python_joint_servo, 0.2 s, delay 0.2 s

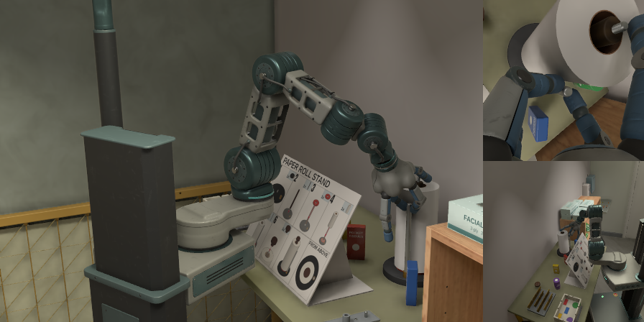R joints 15 82 13 112 -48 40 38, 381 -405 211, 56 -11 -82, -16 -99 2, 6, tips 0 -11 156, 97 0 155, 0 13 157, -98 0 155. Torso joints 589. Base. Camera -1121 -1092 808, 75 60 -28, 62 -78 -3
arm.servo_j([0.262, 1.434, 0.229, 1.960, -0.840, 0.702, 0.668])
arm.gripper.move(0.006)
arm.move_thumb(0.000, -0.011, 0.156)
arm.move_index(0.097, 0.000, 0.155)
arm.move_middle(0.000, 0.013, 0.157)
arm.move_ring(-0.098, 0.000, 0.155)
torso.move(0.589)
base.move(0.000, 0.000, 0.000)

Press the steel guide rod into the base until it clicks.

arm.servo_j([0.275, 1.440, 0.209, 1.957, -0.865, 0.728, 0.682])
arm.gripper.move(0.016)
arm.move_thumb(0.000, -0.016, 0.155)
arm.move_index(0.101, 0.000, 0.154)
arm.move_middle(0.000, 0.018, 0.156)
arm.move_ring(-0.101, 0.000, 0.154)
